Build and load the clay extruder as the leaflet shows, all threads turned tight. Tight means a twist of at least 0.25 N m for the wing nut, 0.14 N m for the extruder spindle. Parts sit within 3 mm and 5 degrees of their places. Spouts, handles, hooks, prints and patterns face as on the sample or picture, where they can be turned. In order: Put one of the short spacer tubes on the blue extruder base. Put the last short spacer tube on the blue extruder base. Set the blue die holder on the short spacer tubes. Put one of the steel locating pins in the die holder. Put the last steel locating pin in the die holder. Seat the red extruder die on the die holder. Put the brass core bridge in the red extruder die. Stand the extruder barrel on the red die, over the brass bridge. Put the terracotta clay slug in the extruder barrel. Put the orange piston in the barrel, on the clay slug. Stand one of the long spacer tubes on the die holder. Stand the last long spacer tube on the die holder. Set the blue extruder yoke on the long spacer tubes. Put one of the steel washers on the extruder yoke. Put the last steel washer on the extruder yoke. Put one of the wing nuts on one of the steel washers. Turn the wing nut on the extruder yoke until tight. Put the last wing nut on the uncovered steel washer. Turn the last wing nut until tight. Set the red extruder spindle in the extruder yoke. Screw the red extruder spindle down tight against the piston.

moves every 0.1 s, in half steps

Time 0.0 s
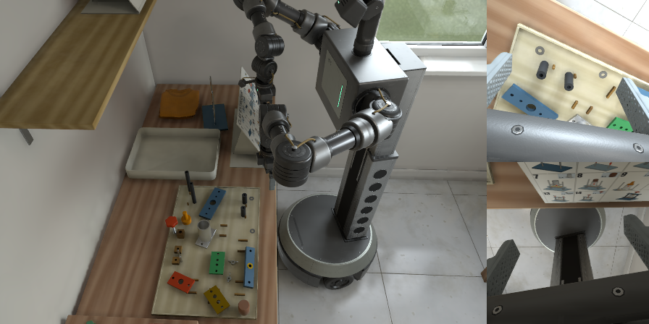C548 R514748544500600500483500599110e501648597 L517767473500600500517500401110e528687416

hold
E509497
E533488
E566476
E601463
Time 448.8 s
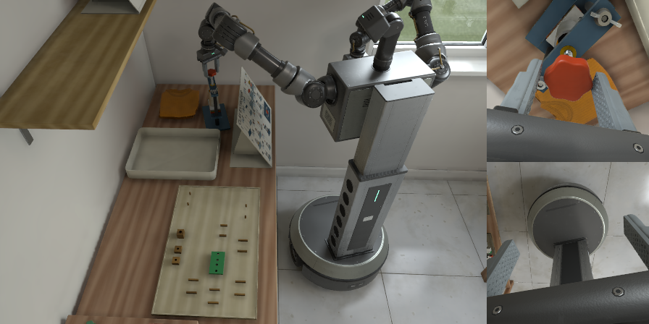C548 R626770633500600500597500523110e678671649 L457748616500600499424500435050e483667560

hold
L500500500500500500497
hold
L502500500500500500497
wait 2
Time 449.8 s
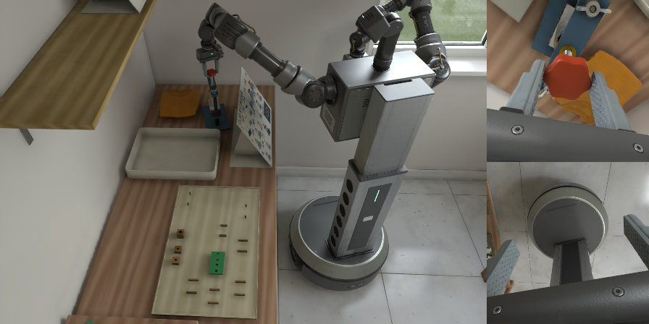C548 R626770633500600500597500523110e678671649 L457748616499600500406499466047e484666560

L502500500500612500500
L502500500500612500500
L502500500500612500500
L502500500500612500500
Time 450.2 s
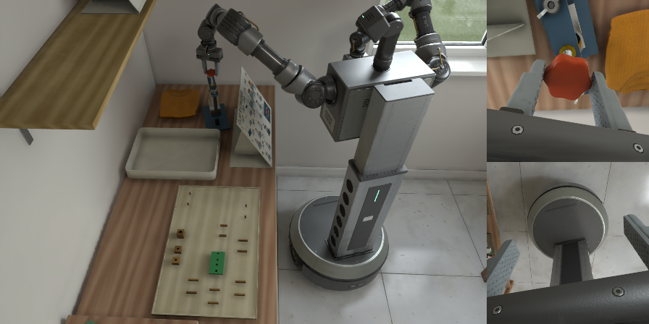C548 R626770633500600500597500523110e678671649 L457748616500600500409500542047e487662561

L502500500498612500500e513488508
L502500500498610500500
L502500500500610500500e504498502
L502500500500612500500e498502500
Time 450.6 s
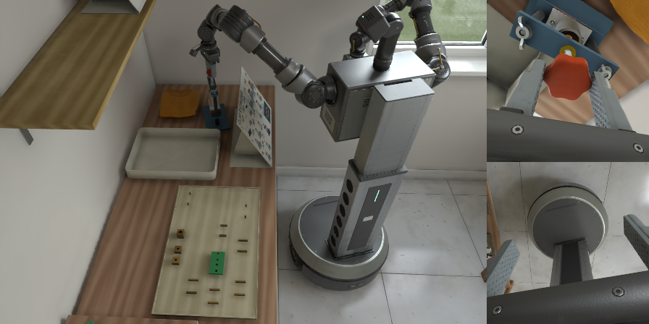C548 R626770633500600500597500523110e678671649 L457748616500600500463500593047e489660562

L502500500500612500500e498502500
L502500500500612500500e498502500
L502500500500612500500e500500502
L502500500500612500500e500500502
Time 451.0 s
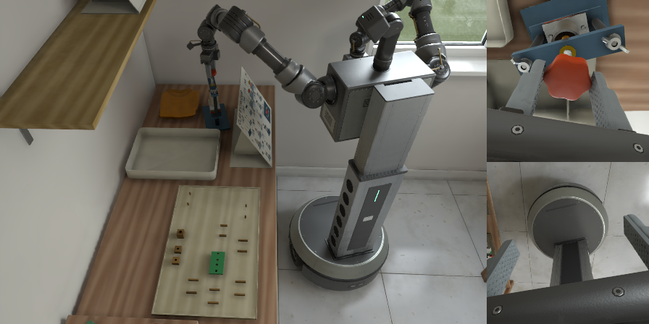C548 R626770633500600500597500523110e678671649 L457748616500600500539500592047e489660561

L502500500500612500500e500500502
L502500500498610500500e500500502
L502500500498612500500e498502500
L502500500500612500500
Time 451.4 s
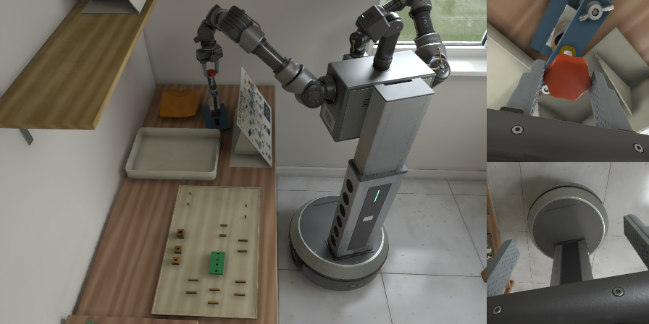C548 R626770633500600500597500523110e678670649 L457748616500600500592500539047e489660562

L502500500500612500500e502500500
L502500500500610500500e498502498
L502500498500612500500e498502498
L502500500500612500500e498502498
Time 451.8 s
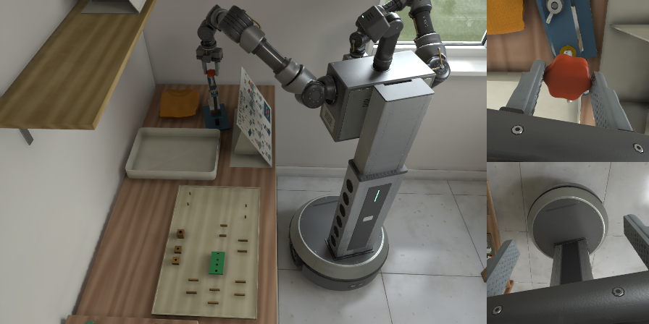C548 R626770633500600500597500523110e678671649 L457749616500600500593500464047e489660562

L502500500500612500500e500500500
L502500500500610500500e500500500
L502500500500610500500
L502500500500610500500
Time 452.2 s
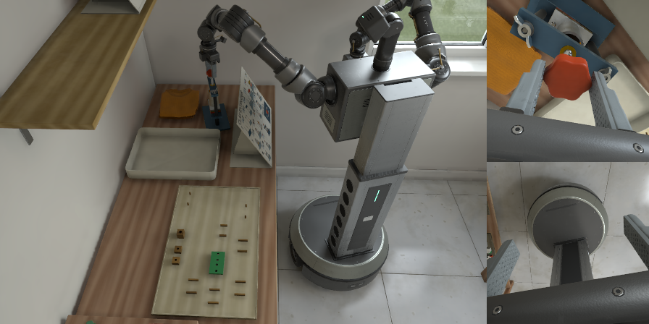C548 R626770633500600500597500523110e678671649 L457749616500600500542500409047e490660562

L502500500500604500500
L502500500500570500500
hold
hold
